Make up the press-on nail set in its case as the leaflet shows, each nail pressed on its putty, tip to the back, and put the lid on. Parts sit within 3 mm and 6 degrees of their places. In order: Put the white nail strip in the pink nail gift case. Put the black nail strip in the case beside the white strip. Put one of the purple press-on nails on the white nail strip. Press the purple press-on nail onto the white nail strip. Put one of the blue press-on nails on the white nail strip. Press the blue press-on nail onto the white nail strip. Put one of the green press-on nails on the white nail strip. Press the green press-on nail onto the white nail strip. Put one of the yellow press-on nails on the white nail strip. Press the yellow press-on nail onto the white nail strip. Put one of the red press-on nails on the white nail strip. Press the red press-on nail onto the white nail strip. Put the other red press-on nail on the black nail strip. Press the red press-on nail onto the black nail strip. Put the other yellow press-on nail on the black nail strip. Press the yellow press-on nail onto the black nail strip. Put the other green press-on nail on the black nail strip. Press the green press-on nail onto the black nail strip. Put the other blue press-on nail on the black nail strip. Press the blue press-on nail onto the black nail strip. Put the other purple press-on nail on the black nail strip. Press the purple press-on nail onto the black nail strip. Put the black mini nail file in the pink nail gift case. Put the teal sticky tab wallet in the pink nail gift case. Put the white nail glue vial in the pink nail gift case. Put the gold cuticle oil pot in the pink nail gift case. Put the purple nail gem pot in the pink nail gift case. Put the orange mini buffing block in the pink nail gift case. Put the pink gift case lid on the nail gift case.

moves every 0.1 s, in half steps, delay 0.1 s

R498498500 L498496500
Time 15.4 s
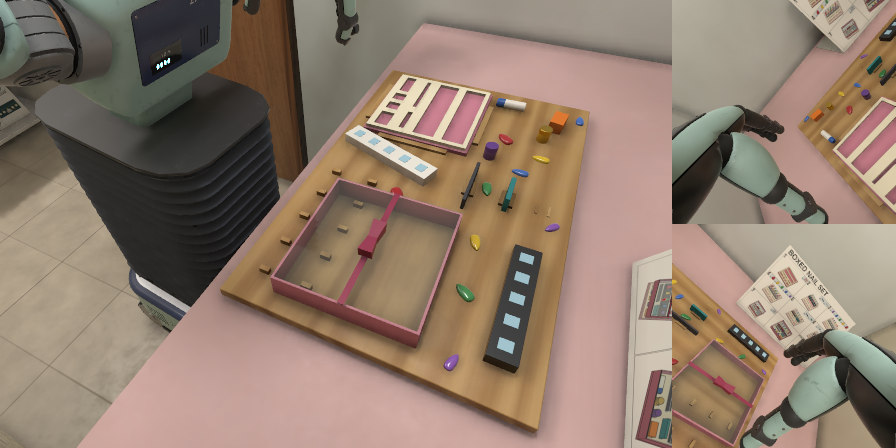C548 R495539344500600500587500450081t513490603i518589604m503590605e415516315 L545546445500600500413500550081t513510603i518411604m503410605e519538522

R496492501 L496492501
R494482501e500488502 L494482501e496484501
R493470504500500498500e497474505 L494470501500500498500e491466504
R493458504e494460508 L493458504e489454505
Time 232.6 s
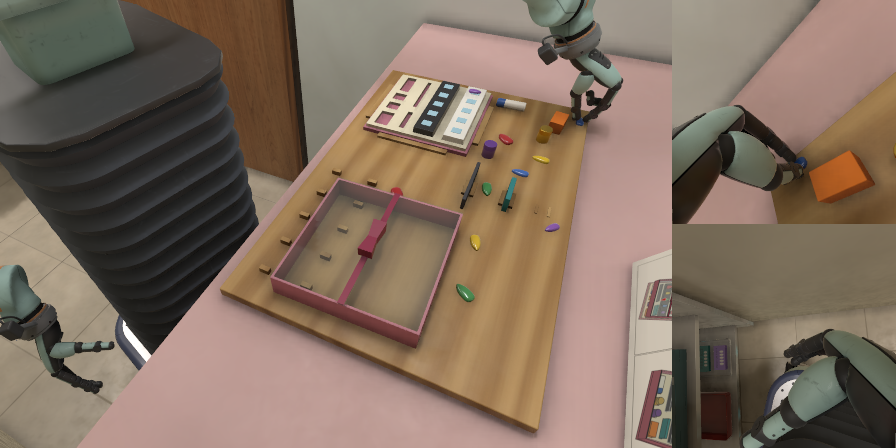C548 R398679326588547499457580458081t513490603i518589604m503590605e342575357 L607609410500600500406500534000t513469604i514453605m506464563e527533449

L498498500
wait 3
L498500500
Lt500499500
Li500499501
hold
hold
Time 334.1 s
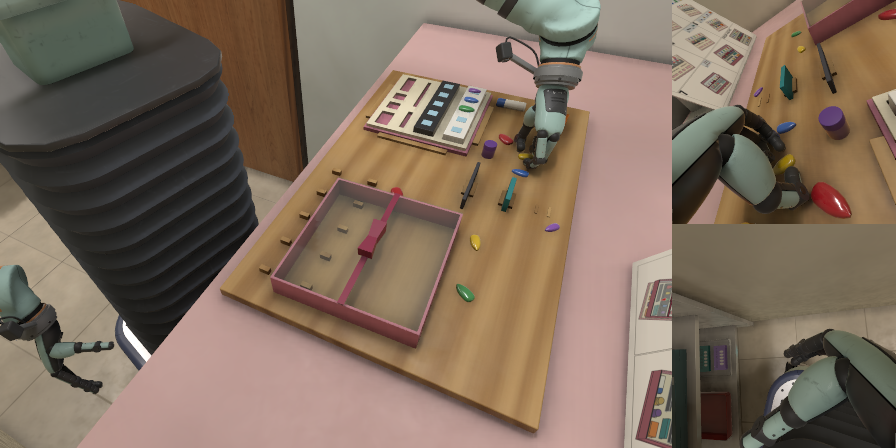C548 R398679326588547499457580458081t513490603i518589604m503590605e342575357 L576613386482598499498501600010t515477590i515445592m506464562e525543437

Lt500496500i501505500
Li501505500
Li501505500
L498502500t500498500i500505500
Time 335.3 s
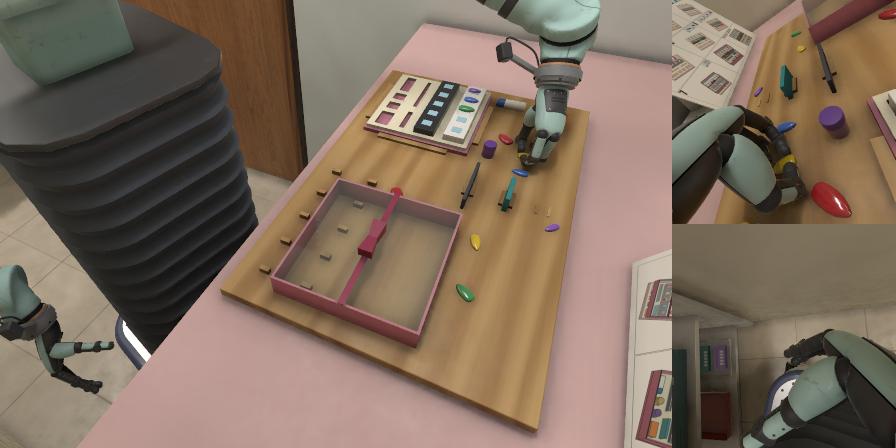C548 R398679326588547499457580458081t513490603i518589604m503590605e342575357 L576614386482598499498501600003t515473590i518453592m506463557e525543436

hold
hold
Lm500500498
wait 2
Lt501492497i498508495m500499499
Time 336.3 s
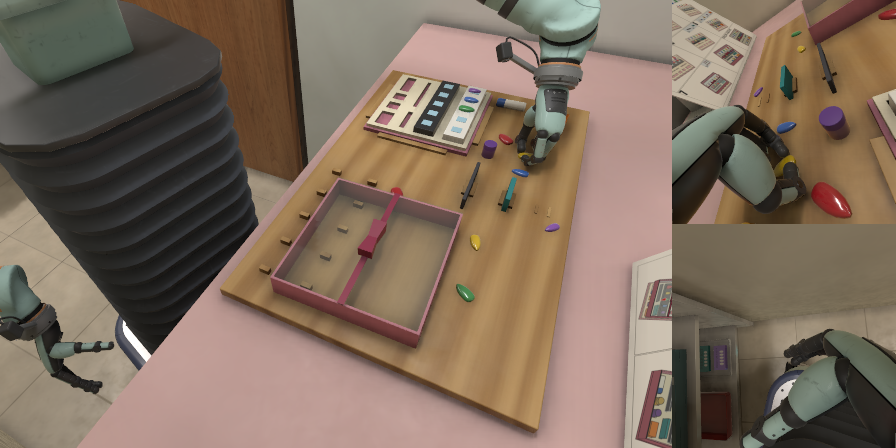C548 R398679326588547499457580458081t513490603i518589604m503590605e342575357 L576614386482598499498501600004t515474590i515452592m506462553e525543436

hold
L498498500t501495498
hold
L498496500i501505497
L498494500
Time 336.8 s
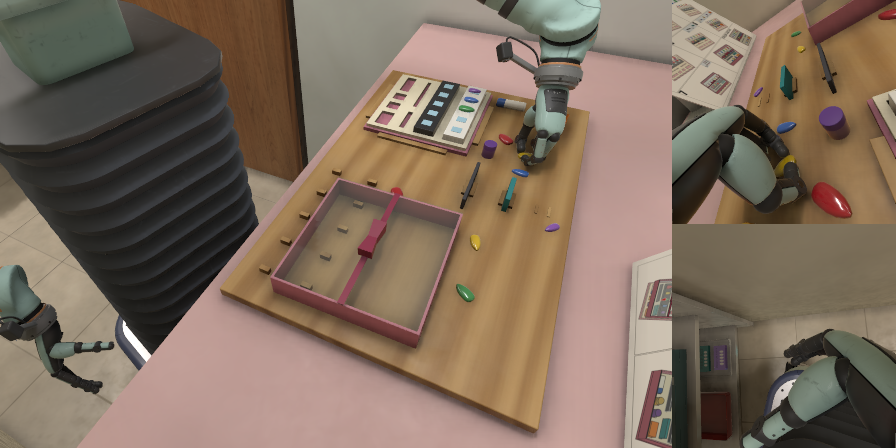C548 R398679326588547499457580458081t513490603i518589604m503590605e342575357 L576614386482598499498501600004t516474590i515452592m506462553e525543437

L498492500
L498490500
hold
hold
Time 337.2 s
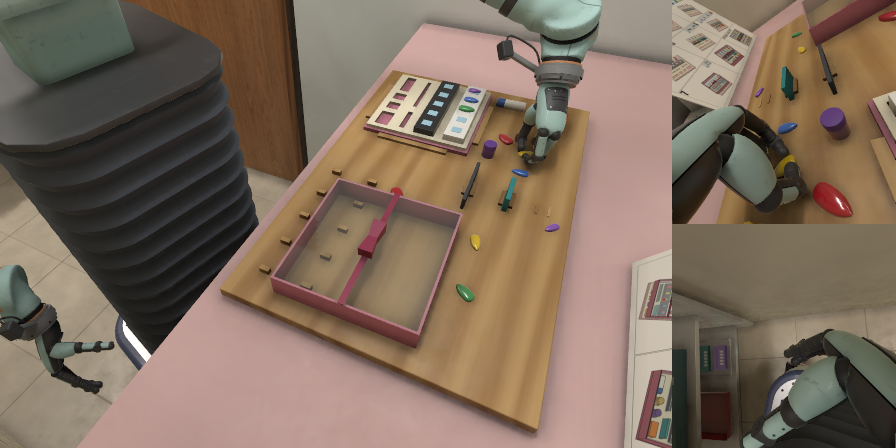C548 R398679326588547499457580458081t513490603i518589604m503590605e342575357 L576613386482598499498500600004t516474590i515452591m506462553e525543438

hold
L498492500
L498490500
L498488500
L498484500
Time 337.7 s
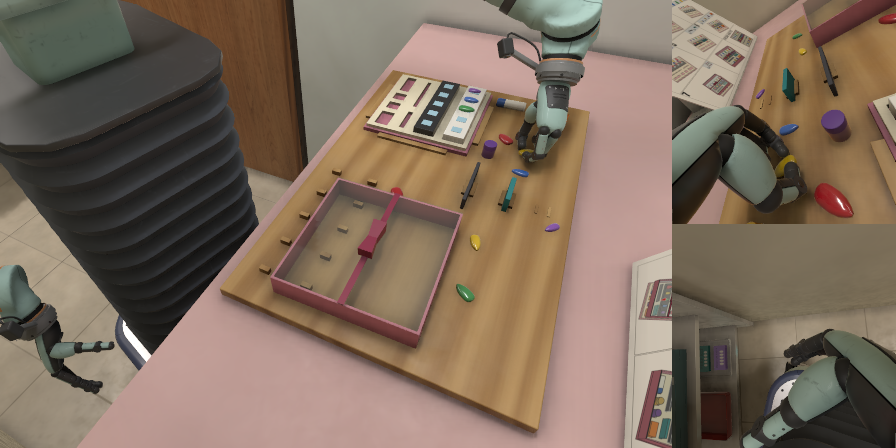C548 R398679326588547499457580458081t513490603i518589604m503590605e342575357 L576612386482598499498500600004t516474590i515452591m506462553e526542439

L496482501
L496484501
L494484501500502500500
L492482502
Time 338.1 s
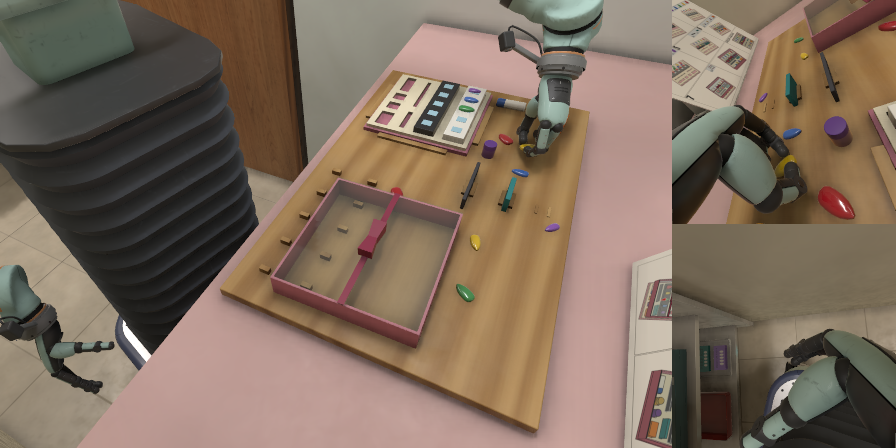C548 R398679326588547499457580458081t513490603i518589604m503590605e342575357 L576609387482598499498500600004t516474590i515452591m506462553e526541442

L491484504500504502500
L489488507500506502500e504488509
L489490507500508500500
L487492507502508500500
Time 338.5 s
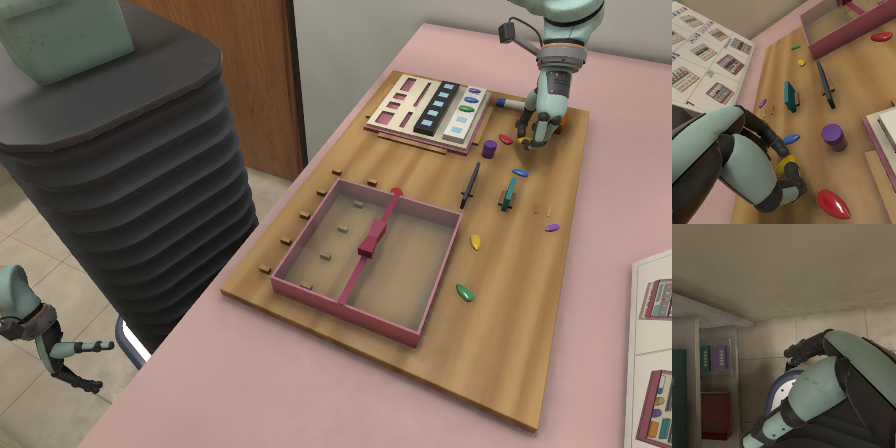C548 R398679326588547499457580458081t513490603i518589604m503590605e342575357 L574607388481598500502500600004t516474590i515452591m506462553e526539444

L486496509502508500500t499495498
L486498509500508500500
L487496507500508500500
L487496507502508500500
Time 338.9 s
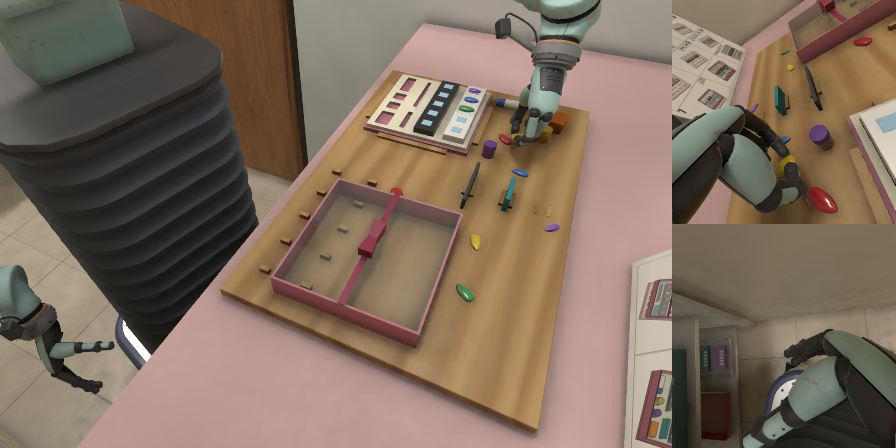C548 R398679326588547499457580458081t513490603i518589604m503590605e342575357 L571606390482598502508499600004t515474590i515452591m506462553e526539447

L486496509502508501500
L486496509502506501500
L487496507502506500500
L487496507502508500500
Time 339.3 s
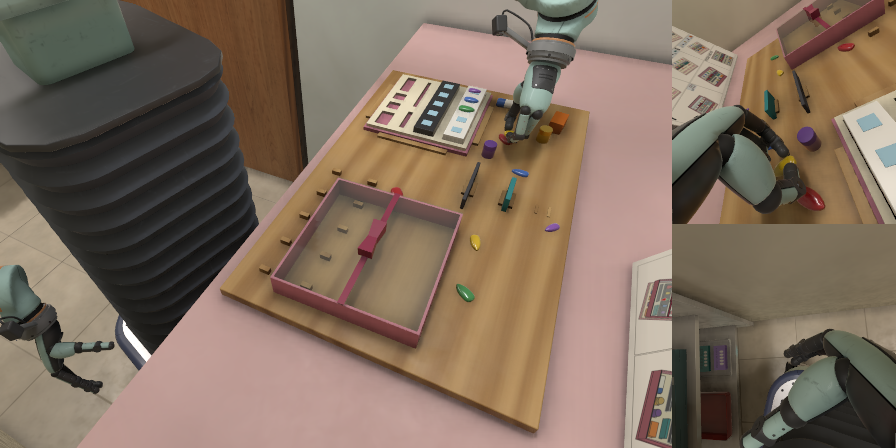C548 R398679326588547499457580458081t513490603i518589604m503590605e342575357 L569606392482598505513498599004t515474590i515452591m506462553e526538449

L485496508500508500500
L486496509500508500500
L487496507502508500500
L487498507502508500500
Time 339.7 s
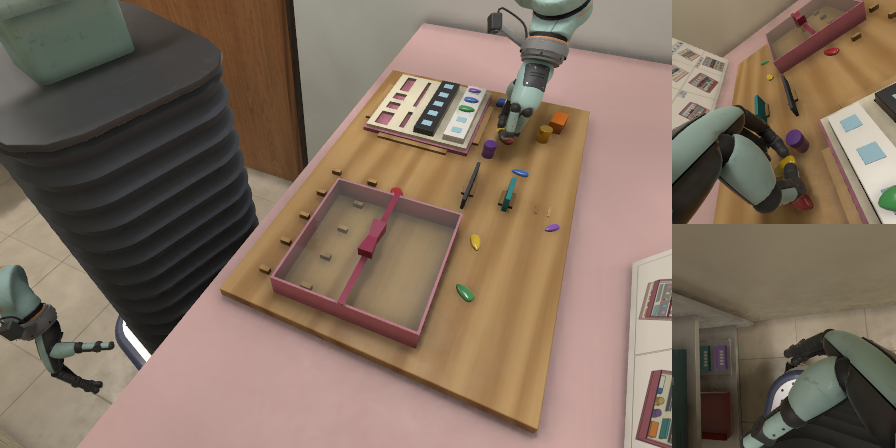C548 R398679326588547499457580458081t513490603i518589604m503590605e342575357 L566606394482598506520497598004t515474590i515452591m506462553e525538451

L486498509502508500500
L485496508502508500500
L487496507502508500500
L487496507500508500500
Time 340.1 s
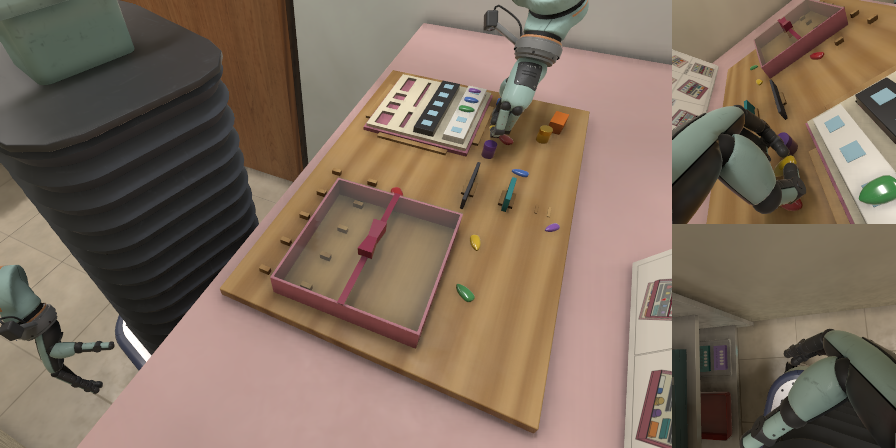C548 R398679326588547499457580458081t513490603i518589604m503590605e342575357 L564606395483598509525496597004t515474590i515452591m506462553e525537453

L486496509500506500500
L486496509502506500500
L485496508502508500500
L487496507502508501500
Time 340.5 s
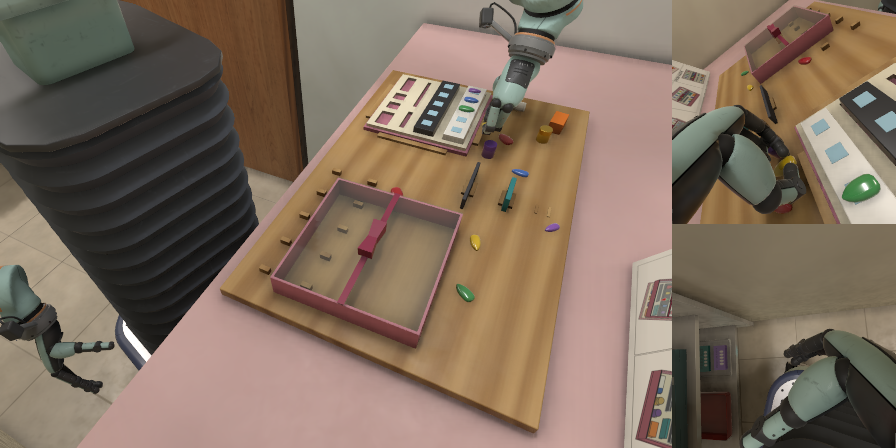C548 R398679326588547499457580458081t513490603i518589604m503590605e342575357 L561606398484598511531495595004t515474590i515452591m506462553e524537455

L487496507502508501500
L487496507500508500500
L487498507500508500500
L486498509502508500500
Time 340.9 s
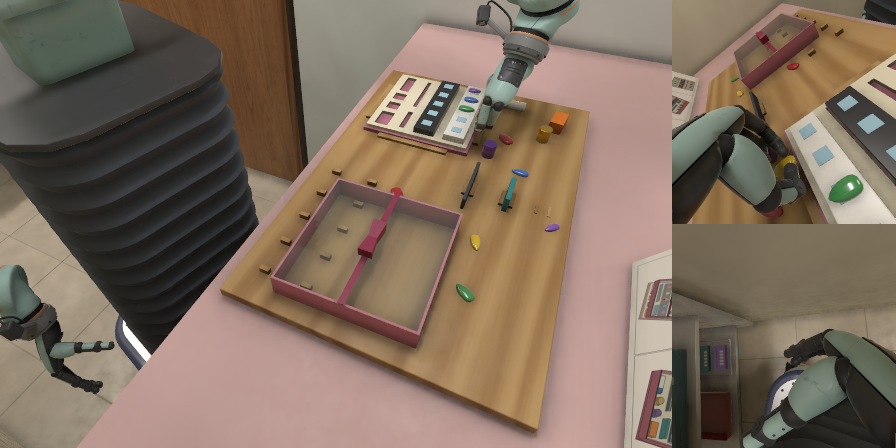C548 R398679326588547499457580458081t513490603i518589604m503590605e342575357 L559606399484598512536494593004t515474590i515452591m506462553e524536456

L486496509502508500500
L485496508502508500500
L485496508502508500500
L487496507502506500500
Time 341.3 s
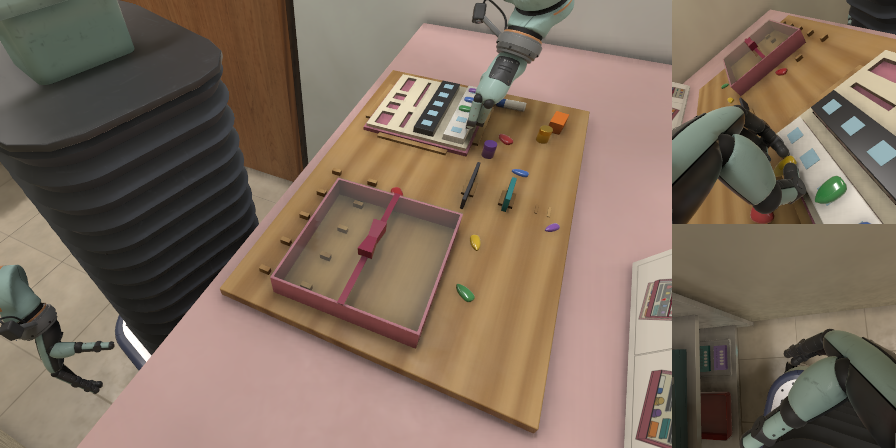C548 R398679326588547499457580458081t513490603i518589604m503590605e342575357 L556606401486598514542493590004t515474590i515452591m506462553e523536458

L487496507500506500500
L488498509500508500500
L487498507502508500500
L487496505502506500500
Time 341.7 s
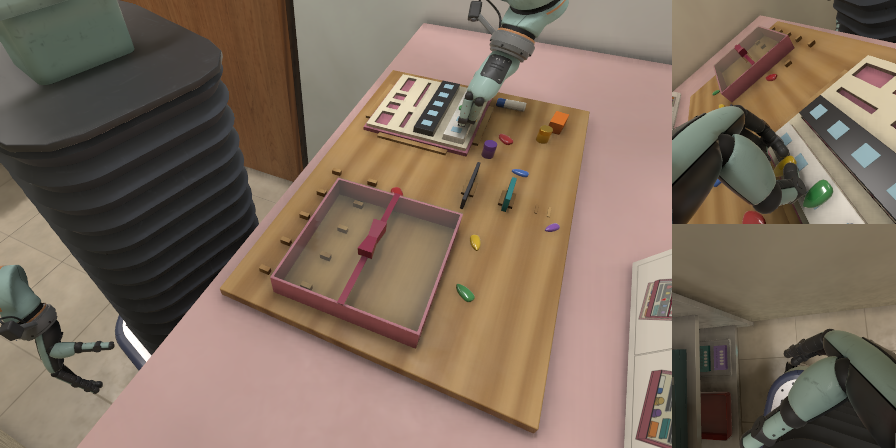C548 R398679326588547499457580458081t513490603i518589604m503590605e342575357 L554607403487598516547492588004t515474590i515452591m506462553e523535460

L489496507502506500500
L493496504
L494496501500502500500
hold
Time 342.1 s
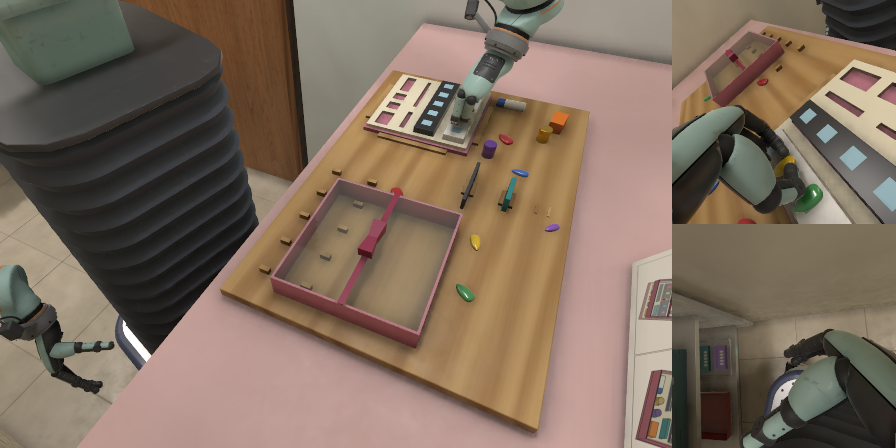C548 R398679326588547499457580458081t513490603i518589604m503590605e342575357 L552606404488598517550491586004t515474590i515452591m506462553e522535461

hold
L500498500
Lt500494497i501504498
hold
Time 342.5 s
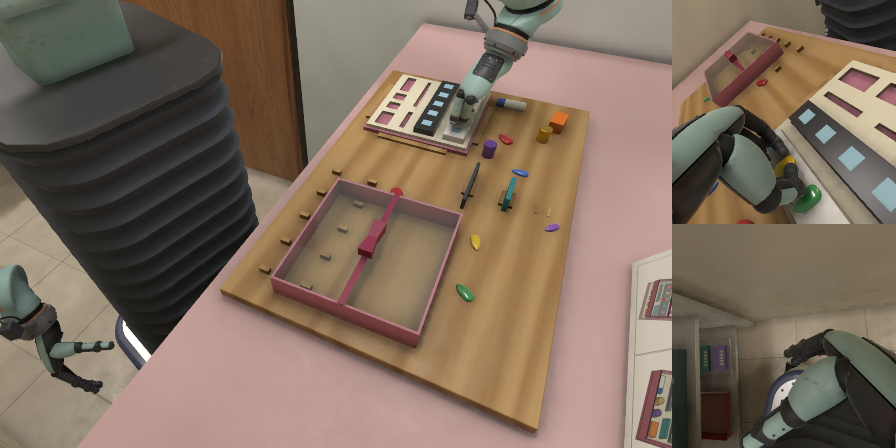C548 R398679326588547499457580458081t513490603i518589604m503590605e342575357 L552607405488598517550491586004t515474590i515452591m506462553e522535461

hold
hold
L498496499500498498500
L498496499500496498500
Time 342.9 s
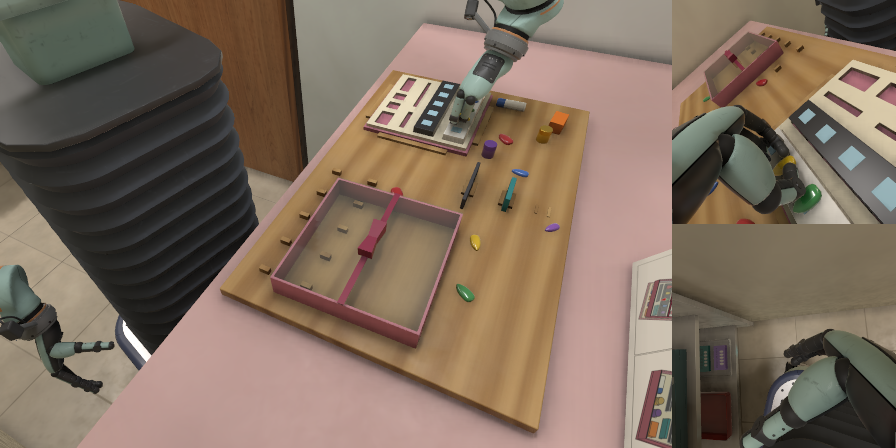C548 R398679326588547499457580458081t513490603i518589604m503590605e342575357 L552607404488598517549491587004t514474590i516452592m506462553e522535461

L498498500500494500500
L498498500500494500500
L498498499500494500500
L498498499500494500500
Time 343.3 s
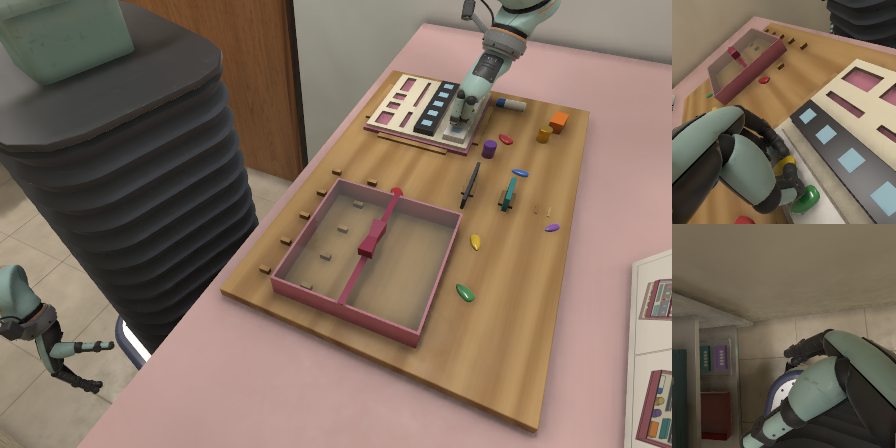C548 R398679326588547499457580458081t513490603i518589604m503590605e342575357 L552607404487598516545491589004t514474590i516452592m506462553e522535462

L498500499500496500500
L498500499500496500500
L498502499
hold
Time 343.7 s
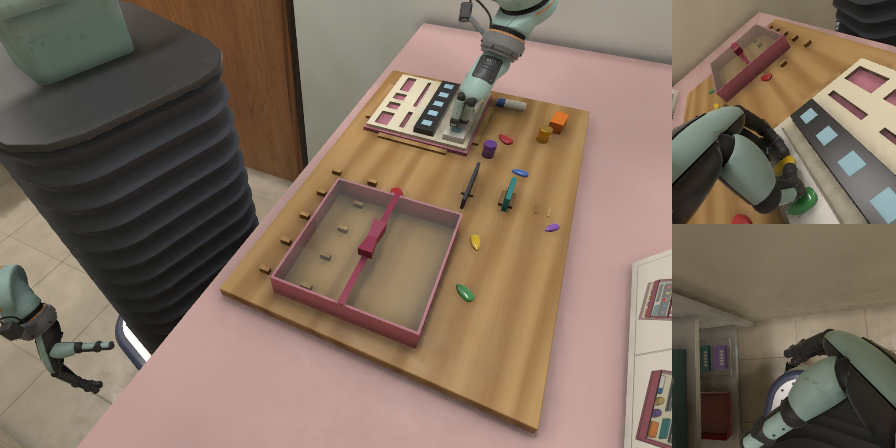C548 R398679326588547499457580458081t513490603i518589604m503590605e342575357 L552608404487598516543491590004t514474590i516452591m506462553e522535462

hold
Lt500496498i500503499
Lt500499500i500501500
Lt500501500i500499500
Lt500502500i500498500
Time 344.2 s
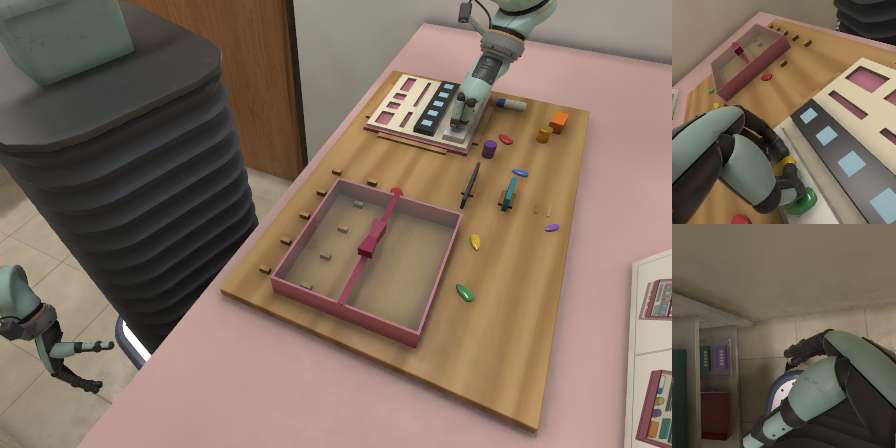C548 R398679326588547499457580458081t513490603i518589604m503590605e342575357 L552608404487598516543491590004t514474590i516452591m506462553e522535462

Lt500502500i500497500
Lt500503500i500496500
Lt500505500i499492501m500500501
Lt500503500i499492501m500501505
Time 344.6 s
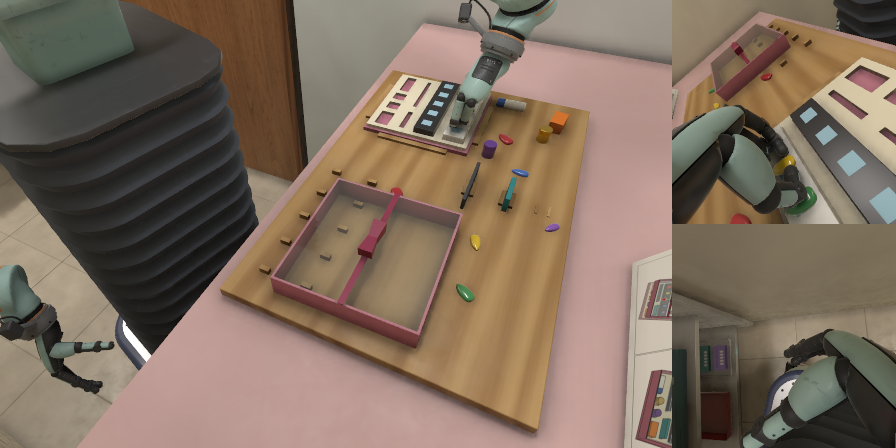C548 R398679326588547499457580458081t513490603i518589604m503590605e342575357 L552608404487598516543491590011t514479590i516447591m506463554e522535462

Lt500500501i498492501m500501506
Lt500498500i498494501m500501506
Li498495501m500500504
Lm499500503
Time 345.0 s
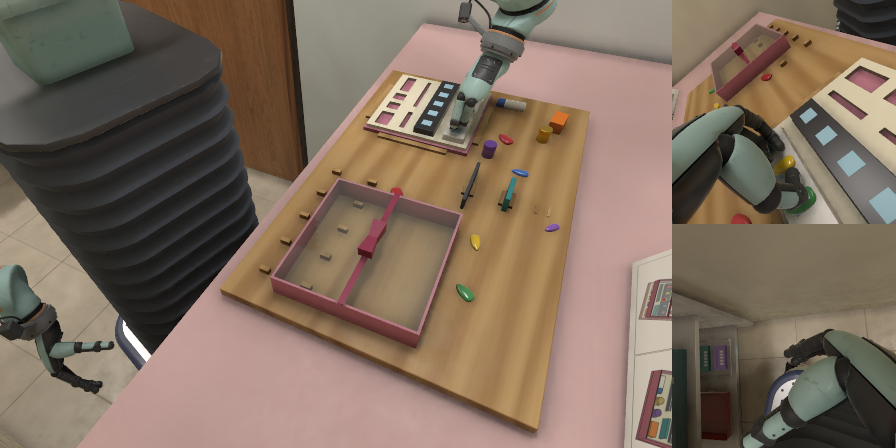C548 R398679326588547499457580458081t513490603i518589604m503590605e342575357 L552608404487598516543491590012t514478590i514442591m506464560e522535462

hold
Lm500500501
Li499498502
L498496500i499499502
L500492498
L500482498500500500500
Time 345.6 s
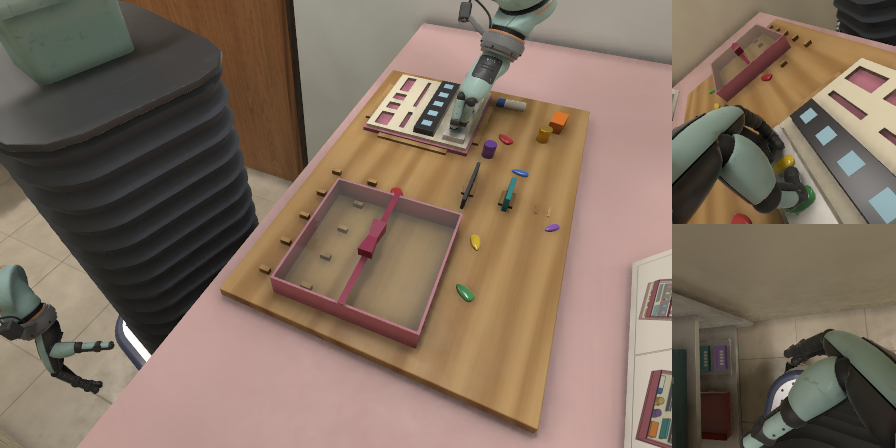C548 R398679326588547499457580458081t513490603i518589604m503590605e342575357 L552607405487598516543491590012t514477590i514442592m505464562e522535463

L499472496498500500500i499501500
L504478489495500503500i500502499
L506488482491500504500
L510494479489500505500i500502499
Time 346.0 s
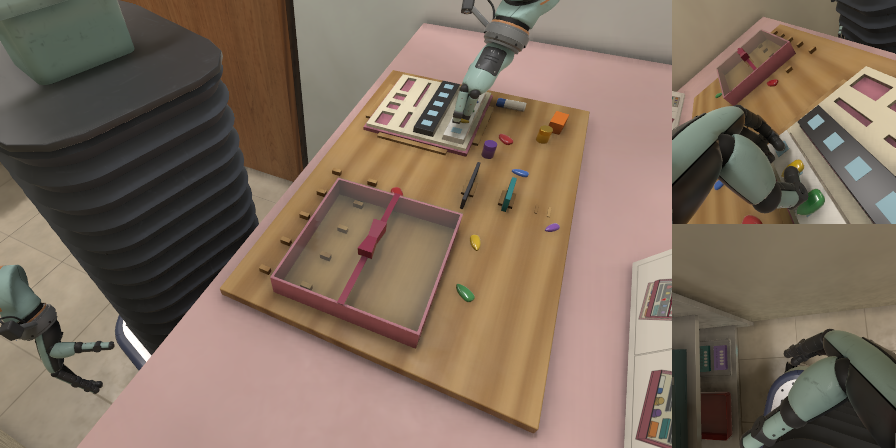C548 R398679326588547499457580458081t513490603i518589604m503590605e342575357 L552603403485598513543495590012t514477590i514442592m505464562e522534462

L510496479489500505500
L505496487
L499498494498500500500
hold
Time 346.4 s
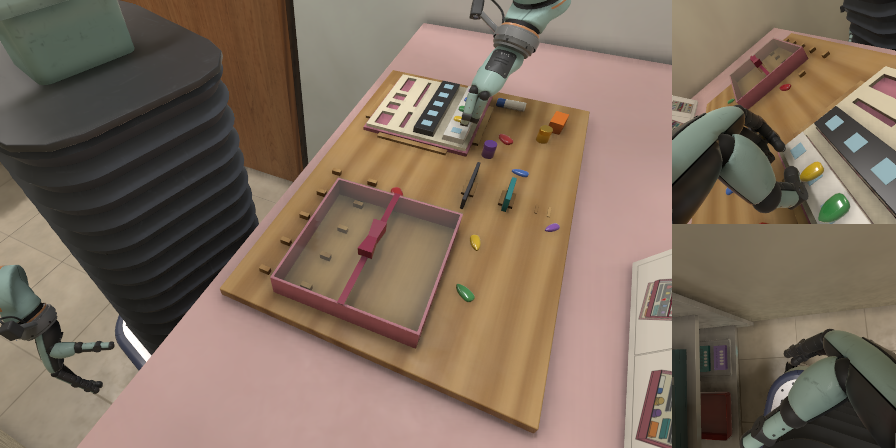C548 R398679326588547499457580458081t513490603i518589604m503590605e342575357 L554603399482598507543502590011t514477590i514444592m505464562e523536459

L498496500
Lt500501500
L496496507500502500500t500500501
L493496514502504500500
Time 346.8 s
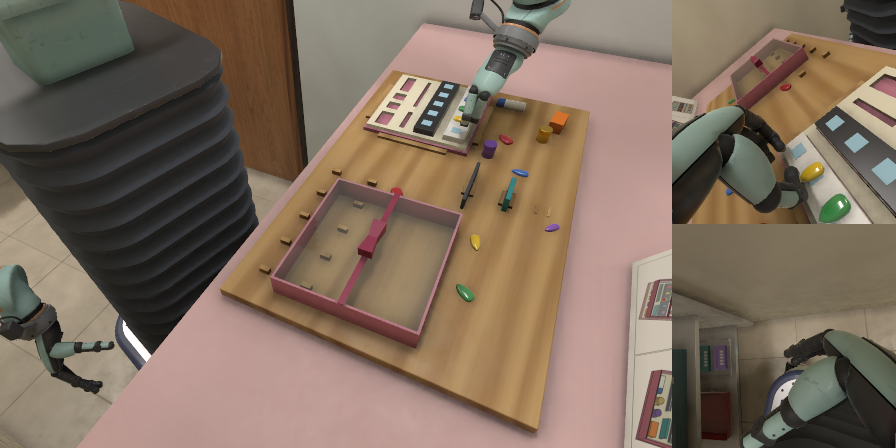C548 R398679326588547499457580458081t513490603i518589604m503590605e342575357 L554603400482598507544502590011t514478590i514444592m505464562e522536460

L491496516502506500500t500499500
L491498514502506500500
L491500514502506500500
L493502514
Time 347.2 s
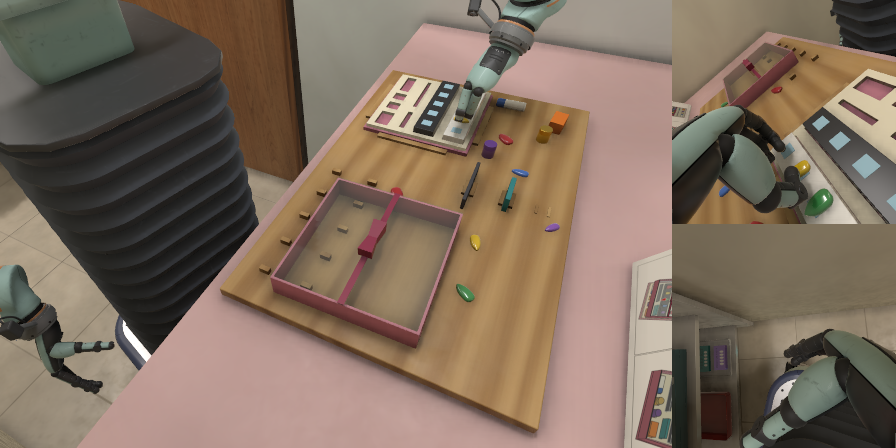C548 R398679326588547499457580458081t513490603i518589604m503590605e342575357 L552604403483598509548500588011t514477591i514444592m505464562e522535462

L496508507502502500500
L497514503
L498512500
L498506499
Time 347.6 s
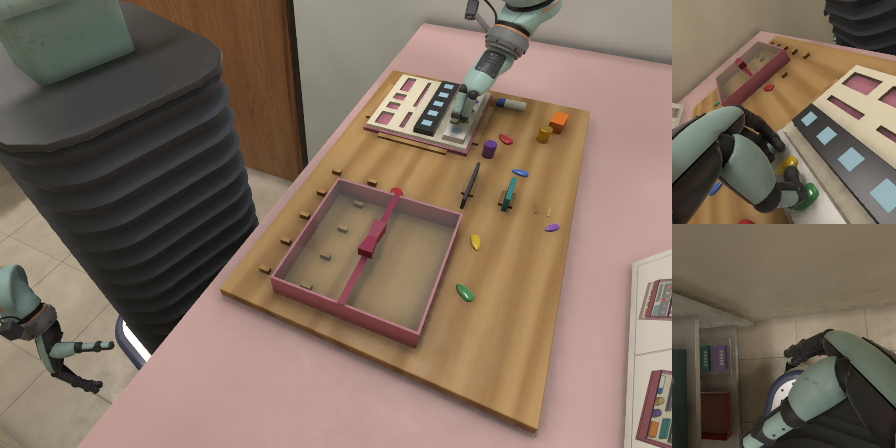C548 R398679326588547499457580458081t513490603i518589604m503590605e342575357 L552607405483598510548499587011t514477590i514444592m505464562e521537461

hold
L498498500
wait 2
Lt500498500i500503500
Lt501496500i501505500
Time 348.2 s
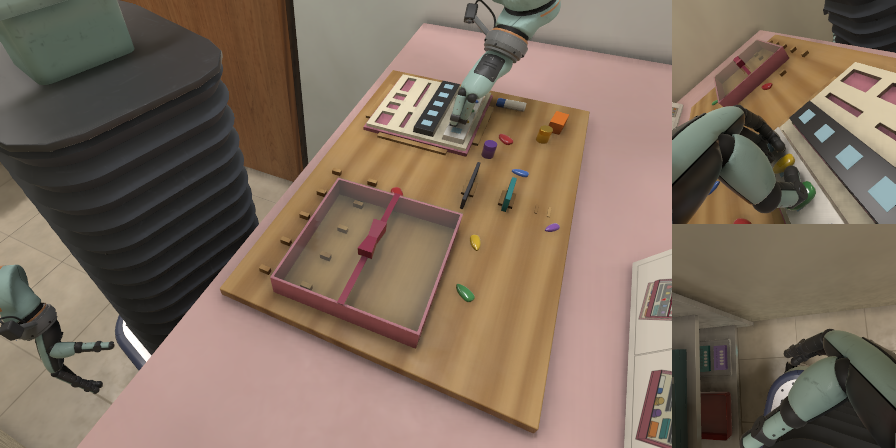C548 R398679326588547499457580458081t513490603i518589604m503590605e342575357 L552607405483598510548499587009t514476590i514445592m505464562e521537461

Li501505500
Lt500497500i500505500
Lt500498500i500505500
Lt500498500i501505500
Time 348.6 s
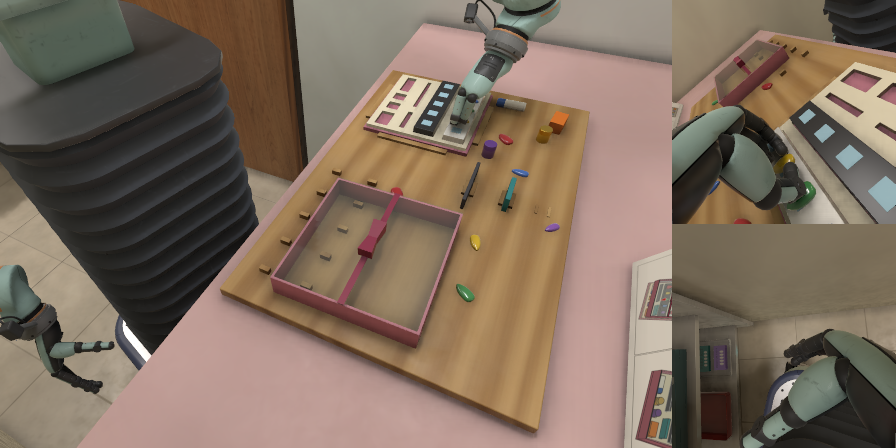C548 R398679326588547499457580458081t513490603i518589604m503590605e342575357 L552607405483598510548499587002t515472591i515451592m505464562e521537461

Lt500498500i501505500
Lt500501499i500502499
Lt500498498i500503498m500500499
Lt501496497i501505496m500500497
Lt500495497i501506496
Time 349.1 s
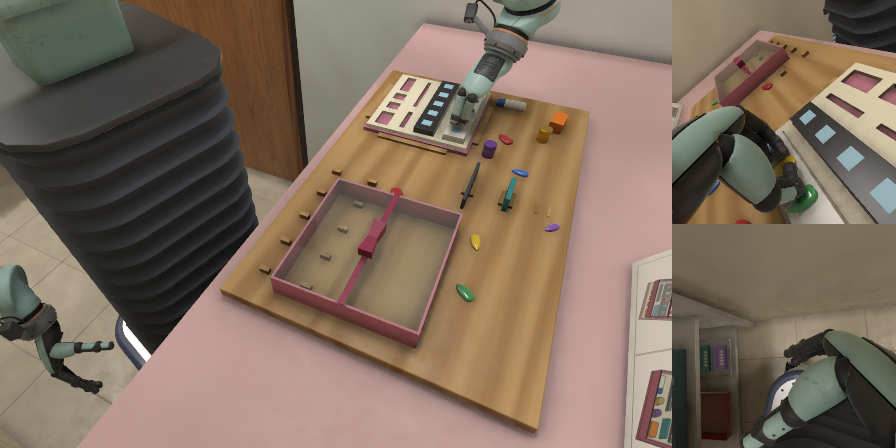C548 R398679326588547499457580458081t513490603i518589604m503590605e342575357 L552607405483598510548499587002t515473590i515452592m506464561e521537461

Lt500494498i501507497m500500497
Lm500500497
Lt500498500i500504499
Lt500499500i500502500m500500497
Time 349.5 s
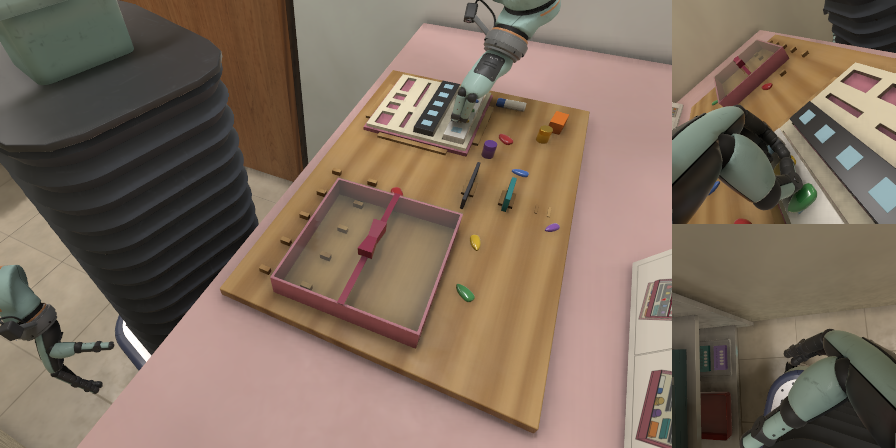C548 R398679326588547499457580458081t513490603i518589604m503590605e342575357 L552607405483598510548499587000t515468588i516458589m506464557e521537461

Lt500498500i500502500
Lt501497499i501503499
Lt501496499i501503499m500499498
Li501504499
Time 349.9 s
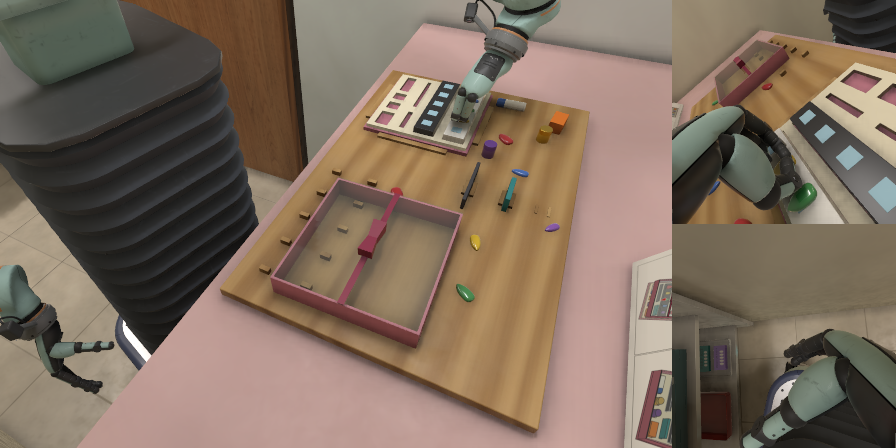C548 R398679326588547499457580458081t513490603i518589604m503590605e342575357 L552607405483598510548499587000t515468589i517459590m506463554e521537461

Li500503499
Lt501495499i500504498m500499499
hold
L498498499
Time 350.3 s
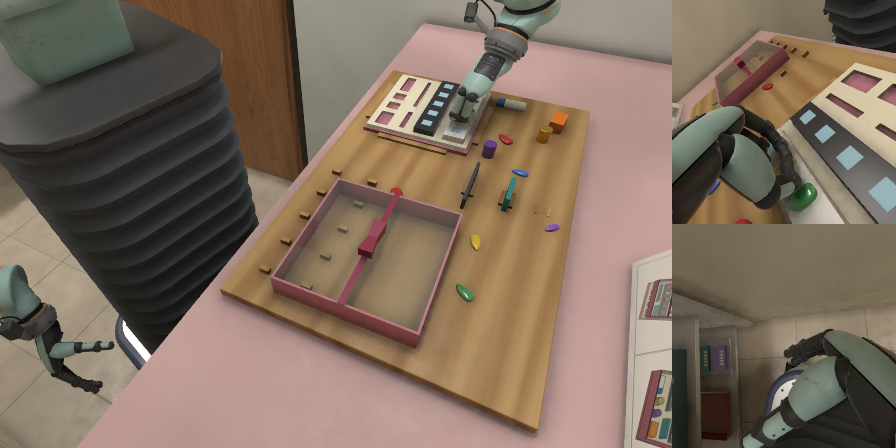C548 R398679326588547499457580458081t513490603i518589604m503590605e342575357 L552607405483598510548499587000t515467589i518459590m506462553e521537461

L498496499
Lt500495498
L498494499i499505497
L498494499500496498500
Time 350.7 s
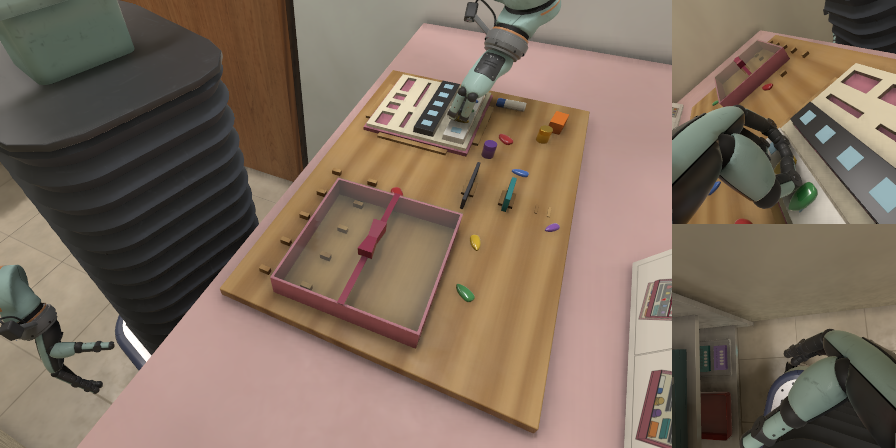C548 R398679326588547499457580458081t513490603i518589604m503590605e342575357 L552607405483598510548499587000t515467589i519459591m506462553e521536462

L498494499500494498500t501495498
L498496500i497503498e502492501
Lt501494498
Li498504498
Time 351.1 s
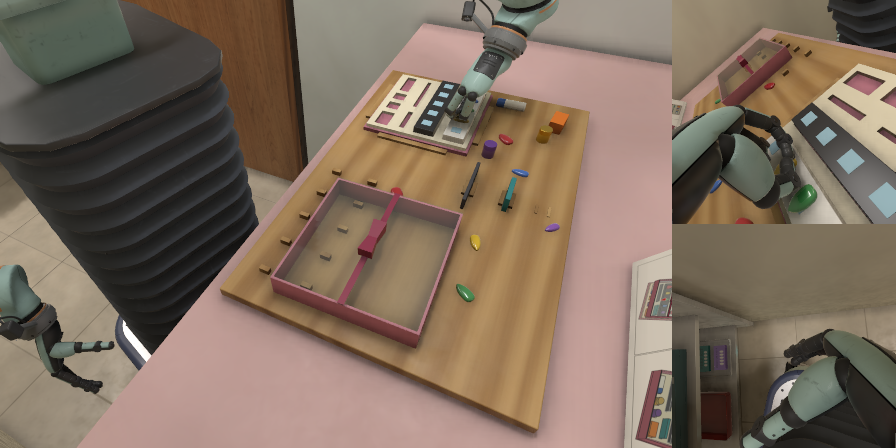C548 R398679326588547499457580458081t513490603i518589604m503590605e342575357 L552606405484598509546499589000t514467590i516458591m506462553e521535462

Lt501496499i500504498m500500499
Lt501498499i500501498m500501500
Lt501504501i499494500m500502503
Lt500509501i498487500m500500506
Lt500510501i498487501m500501506
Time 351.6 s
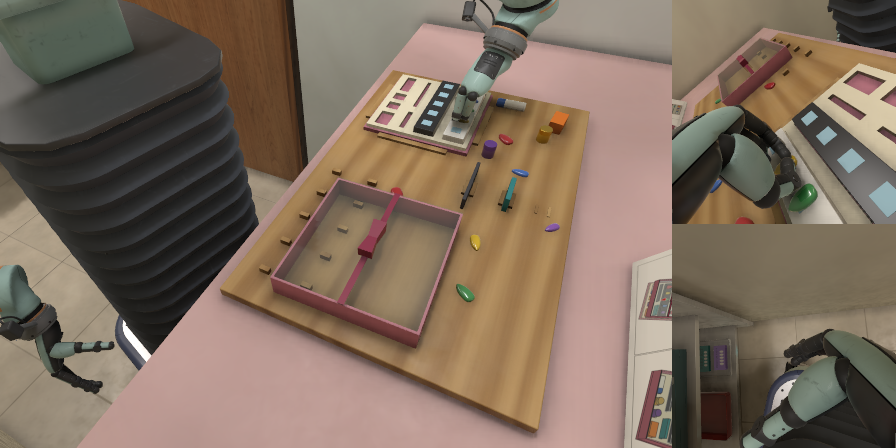C548 R398679326588547499457580458081t513490603i518589604m503590605e342575357 L552606405484598509546499589000t514470591i515452591m506463556e521535462

Li499491500
Lt500504500m500500505
hold
hold
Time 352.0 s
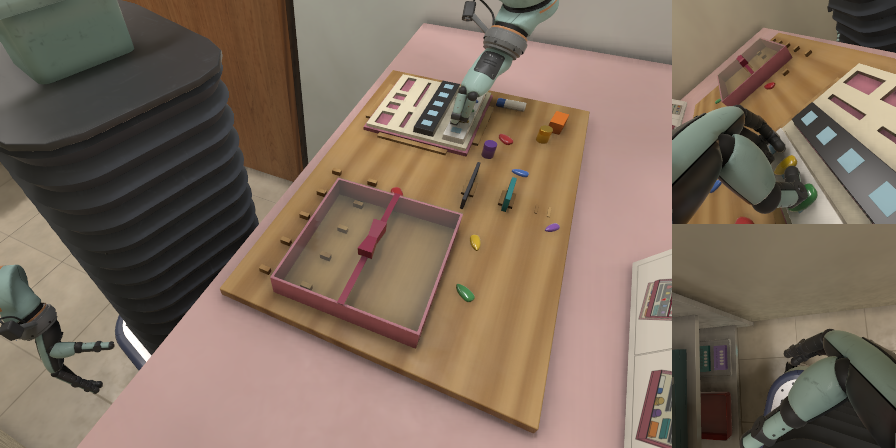C548 R398679326588547499457580458081t513490603i518589604m503590605e342575357 L552606405484598509546499589011t514477591i514444591m506463562e521535462

hold
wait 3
L498494499
L498490499
L500486498
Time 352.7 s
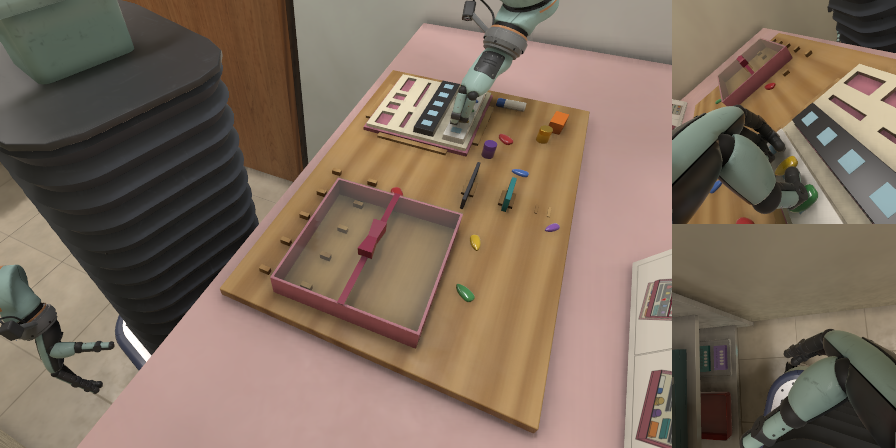C548 R398679326588547499457580458081t513490603i518589604m503590605e342575357 L552606405484598509546499589012t514478591i514443591m506463563e521535463

L501482494
L503484487498500500500
L506490480
L507496478499500502500
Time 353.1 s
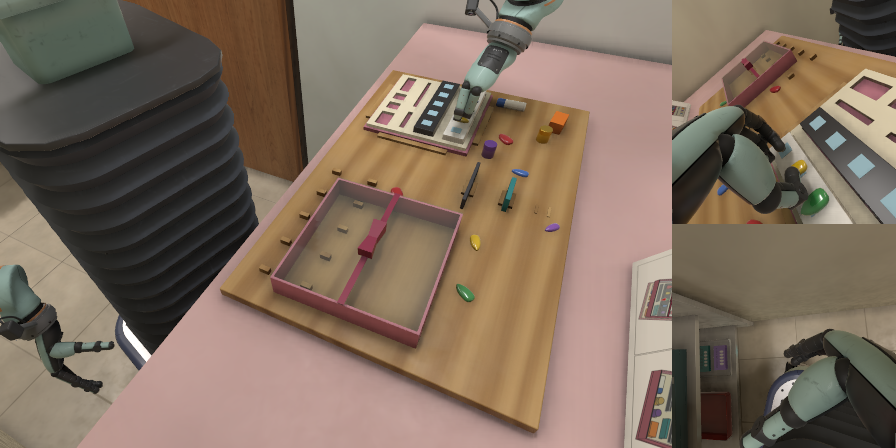C548 R398679326588547499457580458081t513490603i518589604m503590605e342575357 L553603402484598508546500589012t514478591i514443591m506463563e522534461

L507498478497500503500
L505496485
L501496494
hold
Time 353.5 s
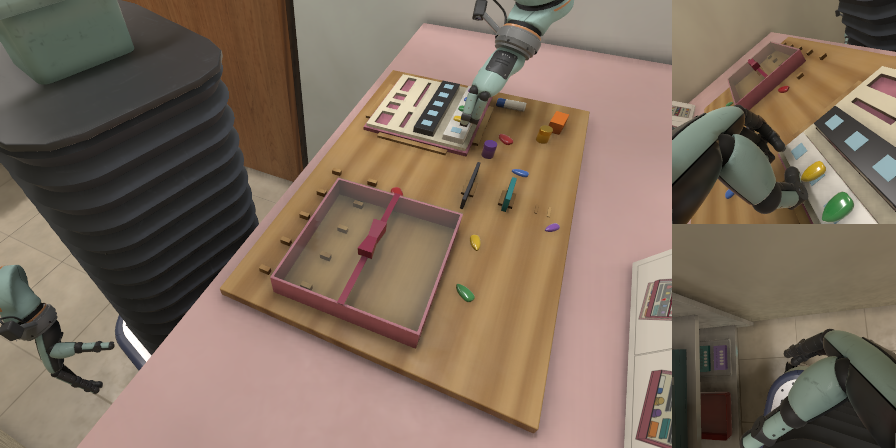C548 R398679326588547499457580458081t513490603i518589604m503590605e342575357 L554603399482598507546502589012t514478591i514443591m506463563e523536458

hold
L497496507502498500500
L497496515502496500500
L498496517502496500500
L496498517501496498500
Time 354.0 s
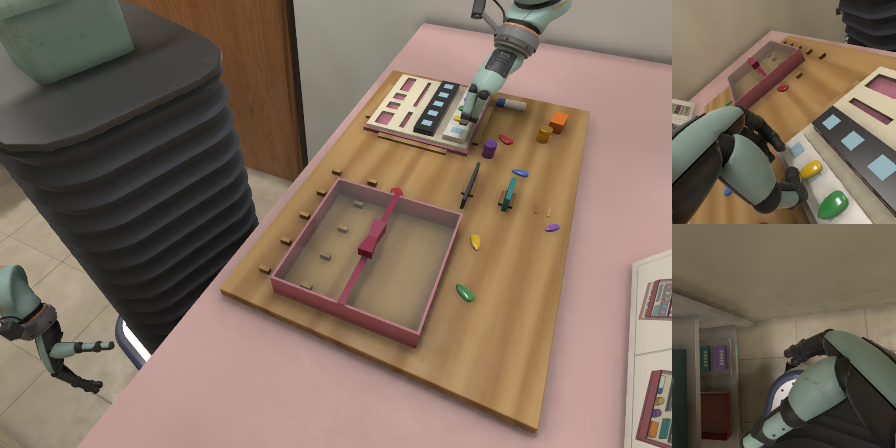C548 R398679326588547499457580458081t513490603i518589604m503590605e342575357 L554603401482598508544501590012t514478591i514443591m506463563e523535460

L495502515501496498500
L497506513502496500500
L499510506
L498512500
